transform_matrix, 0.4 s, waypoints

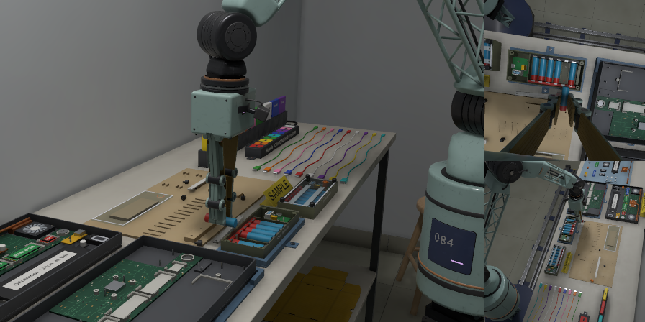R 772 -137 895, 1 -2 -100, 88 47 0, 17. Base. Camera 1403 696 1299, -61 -74 -28, -78 63 2
matrix: -0.467 0.884 0.014 0.772 0.884 0.467 -0.015 -0.137 -0.020 0.005 -1.000 0.895; gripper: 0.017
base: 0.000 0.000 0.000

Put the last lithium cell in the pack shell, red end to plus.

matrix: -0.458 0.889 -0.005 0.739 0.889 0.458 -0.002 -0.091 0.000 -0.005 -1.000 0.900; gripper: 0.009
